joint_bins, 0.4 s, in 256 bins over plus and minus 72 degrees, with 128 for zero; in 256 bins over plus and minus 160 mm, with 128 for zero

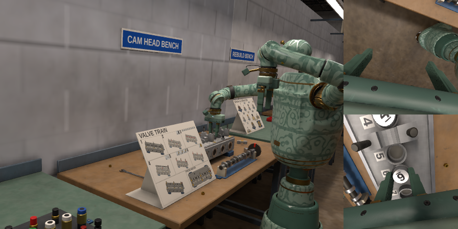R joints 79 52 -84 112 -136 105 -18, 430 -233 140, 0 0 -100, 71 -70 0, 31. L joints 130 65 -104 102 -120 132 -51, 425 364 388, 0 0 -100, -64 -77 0, 110. Torso joints 369. Base. Camera 980 1487 534, -17 -97 -16, -99 16 6

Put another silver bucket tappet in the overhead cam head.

128 128 128 128 128 128 128 97 128 128 128 128 128 128 128 255 128 128 128 128
